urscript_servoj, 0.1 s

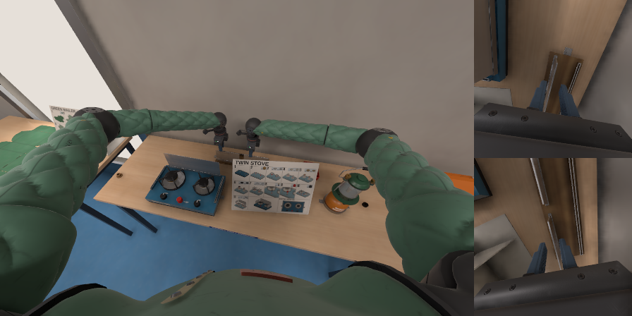R joints 67 35 -90 90 -109 77 -16, 805 -139 134, 0 0 -100, 96 -29 0, 26. L joints 79 23 -106 78 83 -68 -48, 861 43 140, 0 0 -100, 96 -28 0, 26. Torso joints 885. Base. Head -4 49. Camera 148 -8 860, 65 -4 -76, -7 -100 0
servoj([1.1732, 0.6131, -1.5687, 1.5667, -1.9072, 1.3421, -0.2875]) # right
rq_move(195) # right
servoj([1.3815, 0.3938, -1.8542, 1.3617, 1.4530, -1.1805, -0.8375]) # left
rq_move(195) # left
set_torso([0.885])
set_base([0.000, 0.000, 0.0000])
set_head([-0.0678, 0.8477])

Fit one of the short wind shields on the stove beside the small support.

servoj([1.1734, 0.6117, -1.5686, 1.5654, -1.9076, 1.3422, -0.2862]) # right
servoj([1.3779, 0.3937, -1.8547, 1.3605, 1.4475, -1.1753, -0.8365]) # left
set_base([0.000, 0.000, -0.0005])
